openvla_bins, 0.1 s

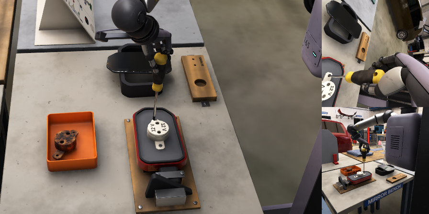R -2 -98 1207, 20 82 54, 40 -57 72, 25, tips 14 18 105, 21 56 105, 5 55 105, -8 36 47. Base. Camera 969, 6 -74 -67

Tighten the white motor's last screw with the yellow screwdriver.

127 128 128 130 95 98 32 128 128 128 128 128 128 128 128 128 128 128 128 128 128 128
